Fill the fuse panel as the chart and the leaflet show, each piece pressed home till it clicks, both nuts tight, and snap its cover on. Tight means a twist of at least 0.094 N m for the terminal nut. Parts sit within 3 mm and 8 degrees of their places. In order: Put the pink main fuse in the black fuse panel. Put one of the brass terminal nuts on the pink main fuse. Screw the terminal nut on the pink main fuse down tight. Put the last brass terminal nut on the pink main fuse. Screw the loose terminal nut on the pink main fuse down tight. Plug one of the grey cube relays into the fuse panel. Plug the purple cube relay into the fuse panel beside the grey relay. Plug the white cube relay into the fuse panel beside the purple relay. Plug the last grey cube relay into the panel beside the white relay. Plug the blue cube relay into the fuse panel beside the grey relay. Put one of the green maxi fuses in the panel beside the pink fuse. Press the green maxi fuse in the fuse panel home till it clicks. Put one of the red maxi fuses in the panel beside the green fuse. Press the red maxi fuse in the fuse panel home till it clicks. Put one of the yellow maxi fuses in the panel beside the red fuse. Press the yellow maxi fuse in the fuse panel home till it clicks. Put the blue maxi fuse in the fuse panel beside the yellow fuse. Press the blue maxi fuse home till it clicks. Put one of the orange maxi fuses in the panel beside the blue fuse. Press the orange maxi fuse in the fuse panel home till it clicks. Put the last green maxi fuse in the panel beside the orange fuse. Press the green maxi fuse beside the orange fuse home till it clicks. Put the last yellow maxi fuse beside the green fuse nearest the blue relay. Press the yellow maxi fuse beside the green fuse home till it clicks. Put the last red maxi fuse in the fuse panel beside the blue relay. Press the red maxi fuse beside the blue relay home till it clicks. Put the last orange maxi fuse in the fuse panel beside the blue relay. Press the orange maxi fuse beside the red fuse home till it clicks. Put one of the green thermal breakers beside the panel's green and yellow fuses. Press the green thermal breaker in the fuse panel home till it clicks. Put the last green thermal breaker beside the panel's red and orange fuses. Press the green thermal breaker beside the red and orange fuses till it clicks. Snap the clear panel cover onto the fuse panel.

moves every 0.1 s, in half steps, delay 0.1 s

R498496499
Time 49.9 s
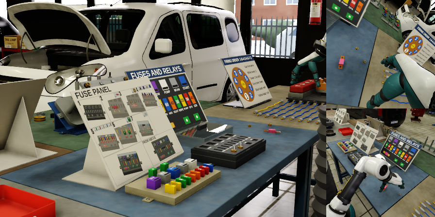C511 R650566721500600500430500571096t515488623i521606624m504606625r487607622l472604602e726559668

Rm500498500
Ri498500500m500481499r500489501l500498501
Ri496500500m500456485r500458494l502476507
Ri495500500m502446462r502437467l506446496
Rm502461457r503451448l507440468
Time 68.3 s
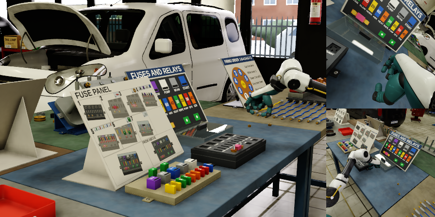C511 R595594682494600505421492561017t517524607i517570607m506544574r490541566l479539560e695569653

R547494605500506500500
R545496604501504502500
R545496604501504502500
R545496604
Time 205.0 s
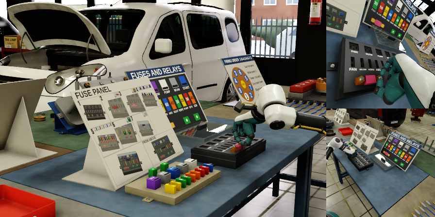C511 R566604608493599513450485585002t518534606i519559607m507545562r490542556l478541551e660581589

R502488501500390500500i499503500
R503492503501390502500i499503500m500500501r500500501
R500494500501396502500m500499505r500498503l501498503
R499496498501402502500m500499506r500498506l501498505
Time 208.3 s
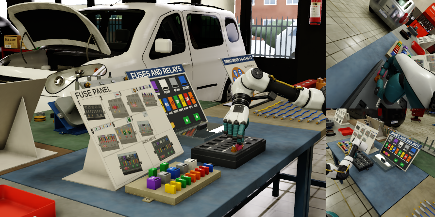C511 R565604607495599487461486409002t517534606i519559608m506544570r490540562l479540556e653572636

R506498500499598502500m500500497l500500498
R506498498501594502500m500500497r500501497l500500498
R506498498500594500500
R506498498500594500500t501511495m500500497r500501498l500501498
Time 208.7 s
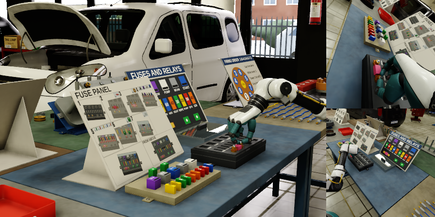C511 R566604608486599494409485462001t518535606i518559609m506544566r490541558l479540553e670585625

R506500498502594499500
R505500496502594499500
R503500497502598499500t501509495i503486491m500501499r499501499l500501499
R503500497502606499500
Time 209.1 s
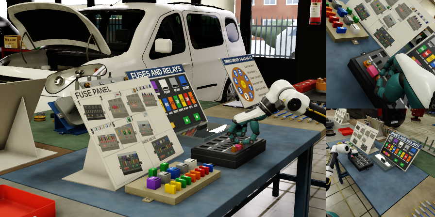C511 R566604608486599503405485526001t518536606i518559609m506544563r490542557l478541551e670588603

R503500497502612499500
R503500495502618499500
R503498495502596499500
R503498497502552501500
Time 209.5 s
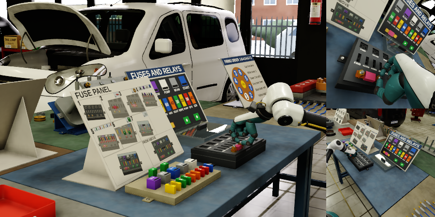C511 R567604608491599511442486580002t519535605i518558608m506545562r490542556l478542551e662582590

R501498498502516499500
hold
hold
R501496498500498500500t501508497i502490494r500501500
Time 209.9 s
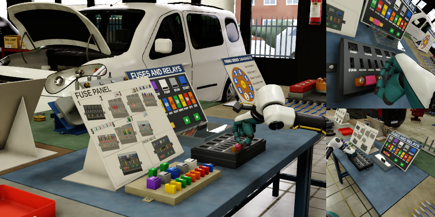C511 R567604608494599514462485591002t518534605i518558608m506545562r490542556l478542551e657578588

R501494498500488500500t500503499i501496498
R502492499500448500500t500499500i500501500r500499500
R502488499500406500500t500496500i500503500r500499500
R502488501501388502500t500496501i499504500
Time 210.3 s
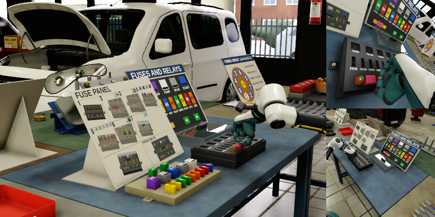C511 R566604608492599512441486580003t518534606i518558608m506545562r490542556l478542551e663583591

R502490501501388502500t500499500i499504500m500500502r500500501l500499501
R501494502501394502500m500499506r500498503
R500496500501402502500m500498507r500499506l501498505
R500496500500406500500t500500501m500499507r500499504l501499503
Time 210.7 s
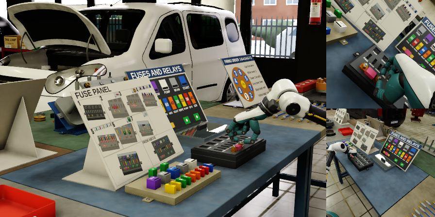C511 R566603608486599503403485517006t518532606i518563608m506544567r490540558l478541552e671588610

R499496498498408501500t500499501m500500505l501499505
R499494498498408501500m500501503r500500502l500499504
R502498499498406499500m500500502l500499504
R500502500498404499500m500500502r500500502l500500502
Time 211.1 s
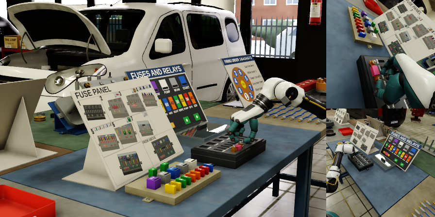C511 R566603608487599494412485455007t518531607i518563608m506543573r490540563l478539558e667582632

R500506500498404499500r500500502
R499502498498432501500r500500502
R499498498498468501500r500500502
Ri500499500
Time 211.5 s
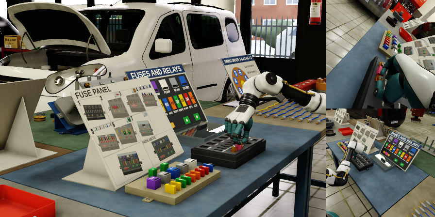C511 R565604607492599488447485417007t518531607i518563608m506543574r490540565l478539559e658575637

R504496501
hold
Rt500505500i501494500
R502498499500502500500
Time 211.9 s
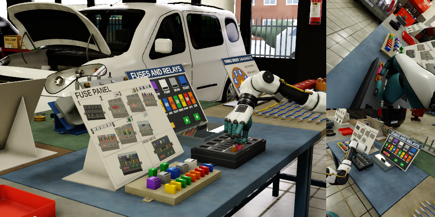C511 R566604607492599487450485415006t518531607i518562608m506543574r490540566l478539559e657574637

R501498498500504500500i501494500
R502498499500506500500i500500499
R502498499500512500500t500503497i501494496m500500499r500500499
R502500499500532500500t501510493i502488492m500500497r500500497l501500498
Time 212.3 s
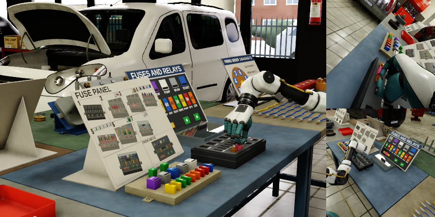C511 R566604607492599487447485417001t518535607i518559609m506543574r490540566l478539559e658575638

R504498499500550500500t502516490i504481488
R504498501500560500500t502517490m500500497r500500497l501500497
R504498501502562499500t502518489i504481488m500500497r500500497
R504498501502562499500m500500497r500500497l500500498
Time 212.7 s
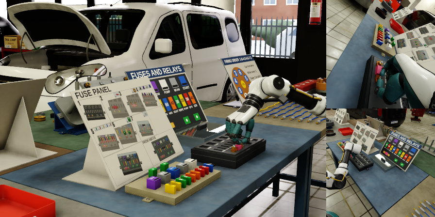C511 R565604607488599490422485439001t518535606i518559608m506543571r490540562l479539557e666581634

R504498501500562500500m500500497r500500497l500500498
R504498501500560500500m500500497l500501498
R504498501502562499500m500500497r500501497l500501498
R504498501502562499500
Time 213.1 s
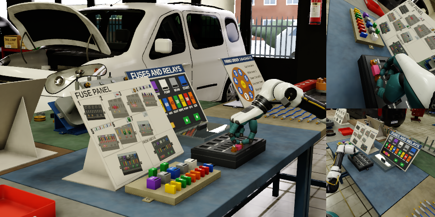C511 R566604608486599496404485477001t518535606i519558608m506543566r490540559l479540554e671586621

R504498501502560499500m500501497l500501498
R504500501502560499500
R504500501502562499500r500501499
R504498501502562499500
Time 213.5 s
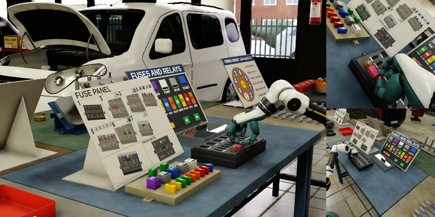C511 R566604608486599503403485519001t517535606i519558608m506544563r490541557l478541552e671588605

R504498501500560500500
R506500500500560500500m500501499r499501499l500501499
R506500500502556499500
R506498500502542499500
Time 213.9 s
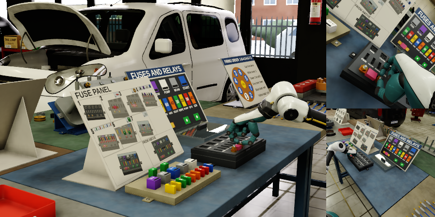C511 R566604608488599508419485557002t515535606i519559609m506545563r490542556l478542551e667585595

R507500502500528500500
R507500504500522500500
R504496499500496500500
Rt507518489r500501500
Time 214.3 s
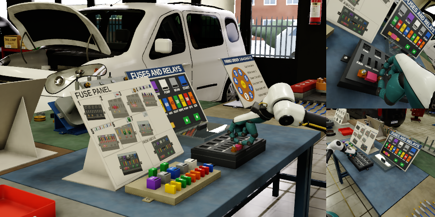C511 R566604607489599511431485571002t513535606i519559609m506545562r490542556l478542551e665584592

hold
hold
hold
R505494503500498500500t506513492i502486491
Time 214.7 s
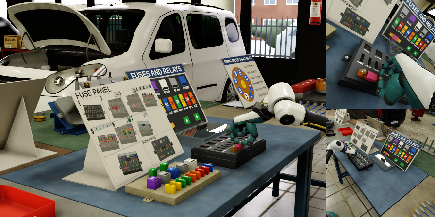C511 R566604607489599510427485567002t514535606i519559609m506545562r490543556l478542551e666585593

R505492503500488500500t502504498i501495498
R506490505499454498500t500499500i500501500
R504488505500418500500t499496501i499504500
R503488503500402500500t498495500
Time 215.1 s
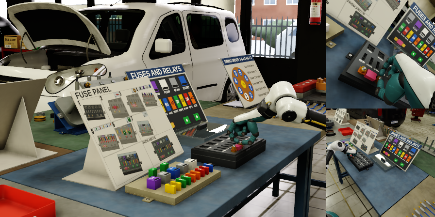C511 R566603608487599507411486543004t515533606i519560609m506545562r490543556l478542551e669587600

R499492498500402500500t501498500i499504500m500499504r500498503l501498502
R497494497498404501500t502500500i499502499m500499506r500497504l500499502
R499496496498404501500t503501500m500500506r500500505l500499504
R501494496498406501500i500500499m500500506r500500503l500499503
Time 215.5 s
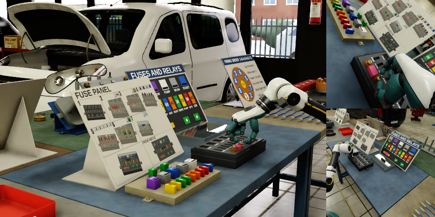C511 R566603608486599499402486486007t516531607i518563608m506544567r490540559l478541553e670587616

R501496496498404501500m500500505r500500502l501498504
R499500496498402501500m500499504r500500502l501499503
R499504498496402501500m500499503r500500502l501499504
R501500496496430501500r500500502l500500502
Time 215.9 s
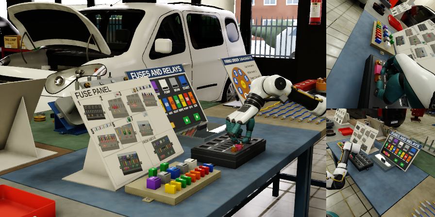C511 R565605608491599490438487423007t517531606i518563607m506543573r490541563l479539558e660576636

R501496496496468501500r500500502l500500502
Rr500500502
Ri499500501
Rr500499501
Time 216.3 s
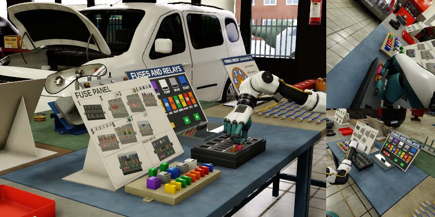C511 R565604607493599487449485415006t517532606i518563608m506543574r490541565l478539560e657574637

R502496499t500505500i500495500
hold
R502498499501502502500i501495500
R504498499501504502500t500499499i500498499
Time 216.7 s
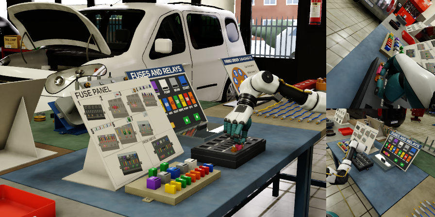C511 R565604607493599487449485415002t517534607i518560608m506543574r490540566l478539560e657574637

R504498499500512500500t501507495i501492495m500500498r500500498l501500498
R504498499500534500500t501504497i501494497m500500497r500500497l501500497
R504498499500552500500m500500497
R504498499500560500500m500500497r500501498l500501498
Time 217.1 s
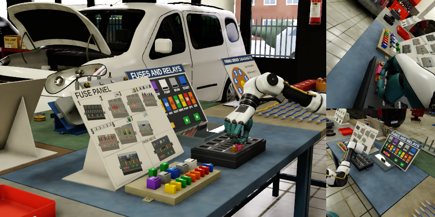C511 R565604608490599489436485424001t517534606i518559608m507543572r490540564l479539558e660576637

R504498499500560500500t501505498i501494497r500501498
R504498499500560500500t501506497i501492496m500501498l500501498
R504498499501560502500t502507497i502491496r500501498
R504498499501562502500i502490495m500500499
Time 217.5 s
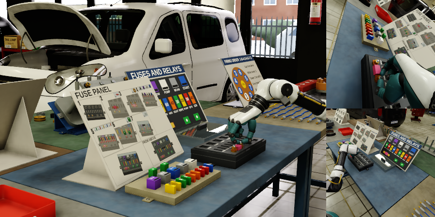C511 R565604608486599494409485462002t517535606i518559608m507544569r490541561l479540555e669584629

R506498498500562500500t502508496m500500499
R505498496502562499500t503509496i502489494l500500499
R503500497502560499500
R503500495500560500500t503510495i502488493m500500499r500500499
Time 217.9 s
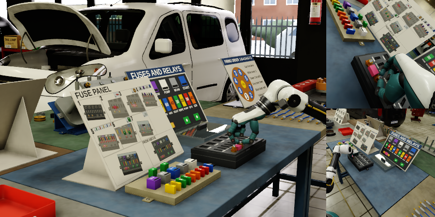C511 R566604608484599500401484503002t516535606i520559608m507544568r490542560l478540554e672588614

R503500495500562500500
R503500495500562500500t503511494i501487492m500500498r500500499
R503500495501560498500
R503500495501562498500t504513494i502487492r500501499l500500499
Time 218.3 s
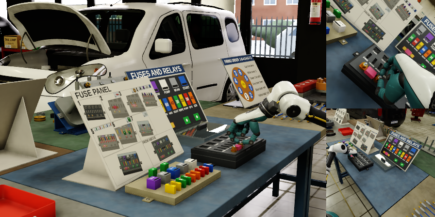C511 R566604609486599506411485544001t515535605i519558608m507544566r490542559l478540554e670587600

R502498493500562500500
R502500493500562500500t505514493i503486491m500500499r500500499l500501499
R500500494500552500500
R498500494502530499500
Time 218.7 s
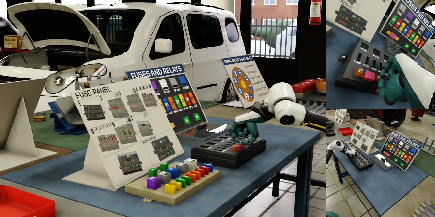C511 R567604609490599511436485575001t515535605i519558608m507544565r490542558l478541553e664584591

Rt506515492i503485490r500501499l501500499
hold
Rt507516491i503484489m500501499r499501499
Rt506514493i503486491
R496498495499498498500t503506497i501494496r500500499
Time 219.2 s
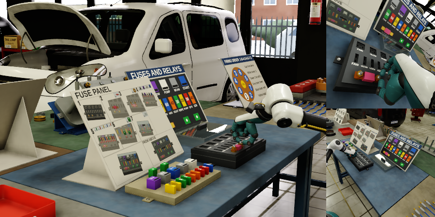C511 R567604609490599512440484578001t514536605i519558608m507545564r490543557l479541552e663583591

R496496495499492498500t500499500i500501500m500499501r501500500
R496492495500460500500t500497501i500503500
R497488497498422501500t500496500i499504500
R500488500500400500500
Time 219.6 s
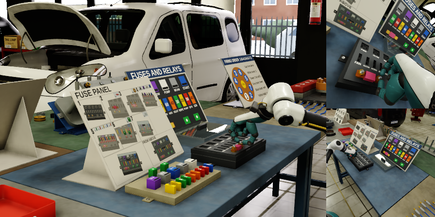C511 R566604608488599509421485560004t514533606i518561608m507544565r491543557l479541552e667586595

R501490502501396502500t502499500i500502500m500500504r500498504l500499504
R502494499501400502500i500501500m500500506r499499504l500499503
R502494499500404500500t503500501m500500506r499500504
R499494498500406500500m500500505r499500503l501498503
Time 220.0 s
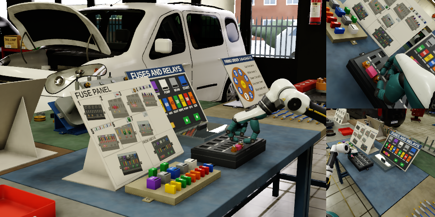C511 R566603608485599500401485495006t516532606i518562608m507544571r490542561l479540555e671587616

R499496496498408501500r500500502
R499496496498406501500r500500502l500499503
R499500498498404501500r500500502
R500506500498400501500
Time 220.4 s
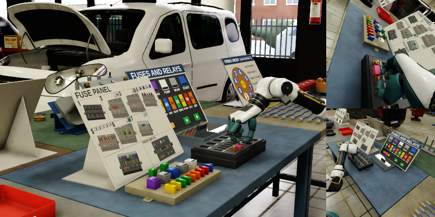C511 R566604608488599492424486437006t517531606i518563608m507544574r490542564l479538558e665579635

R499504498498424501500r500499501l500501501
R499498498498462501500r500499501
R503498497
hold
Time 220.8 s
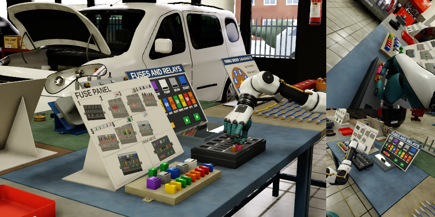C511 R565605608492599488450485415006t517531607i518562608m507544574r490541566l478539559e657574637

hold
Rt500505500i500495500
R502498499500502500500
R502498499500504500500
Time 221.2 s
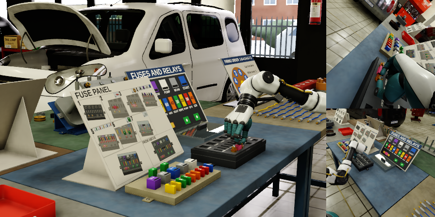C511 R565604607492599487449485415002t517534607i518560608m507544574r490540566l478539559e657574637

R502498499500508500500t500498499i500499499
R502498499500528500500t501502498i501496498m500500499r500500499l501500499
R502498499500548500500r500500498
R504498499500558500500m500500498l500500498
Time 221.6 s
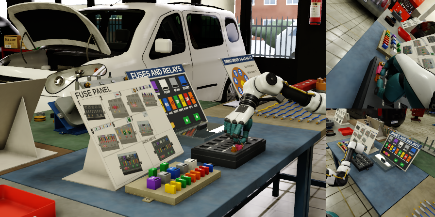C511 R565604608490599489435485426002t517535606i518559607m507544573r490541565l479539559e662577637

R506498498500560500500t501503498i501495498r500500498
R504498499500560500500t501504498m500500498l500500498
R504498499500560500500i501493497m500500498r500500498
R504498499500562500500t501505498
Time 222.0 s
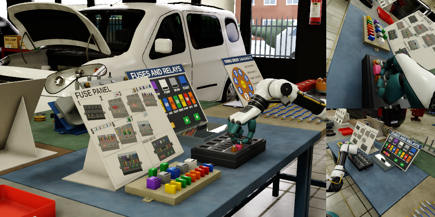C511 R565604608486599493410485459002t517535605i519559608m507544570r490540563l478539556e669583630

R504500499500562500500t501506498i501492496m500500498
R503500497502562499500i501491495r500501499l500501499
R503500497502560499500t502507497
R503500495502560499500
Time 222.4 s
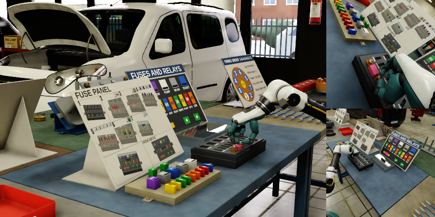C511 R566604608485599499401485500001t516535606i518559608m507544569r490541561l478540555e671588615

R503500495502560499500t503509496i502490494m500500499r500500499l501500499
R503500495500562500500
R503500495500562500500t503510495i502489494m500500499r500500498
R502500493502562499500
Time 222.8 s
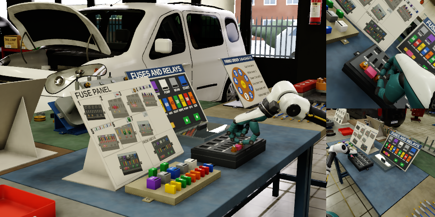C511 R566604609486599505410485541001t516535605i518558607m507544568r490541560l479540554e670587601

R502500493502562499500t503511495i502488494m500500499r500501499l500500499
R502500493500562500500
R500500494500556500500t505512494i503487492m500501499r500501499
R498500494499536498500
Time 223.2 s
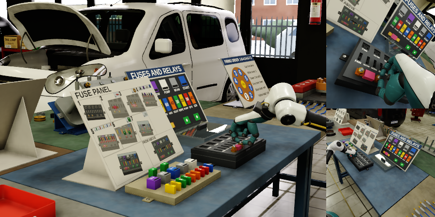C511 R567604609489599511434484574001t515535605i518558608m507544567r490542559l479540554e665584592

R498500494499516498500t505514493i503486491m500500499l500501499
hold
hold
Rt505515492i503485490m500500499r499500499
R496498493500498500500t503508496i501492495r500500499
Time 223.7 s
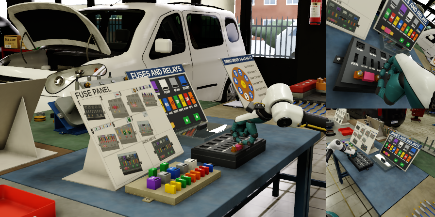C511 R567604609490599512440485579000t515536605i518558608m507544565r490542558l478541553e663583591

R496496493500496500500t499500500i500499500m500500501r500500501
R494494495500472500500t500497500i500502500m500500501r500500501
R494488495500432500500t500495501i500504500
R499488498502404499500
R502488501501396502500t501499500i500503500m500500503r500500502l500499502
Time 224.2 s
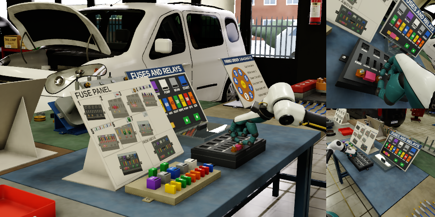C511 R566604608488599508419485557005t515532606i518560608m507544566r490542559l478541553e668587598

R502492501501400502500t502500500m500499505l501498503
R500494500500402500500m499500506l500499502
R499496498500406500500m499500505r500500502l500500502
R499496496498406501500t501500500l500500502
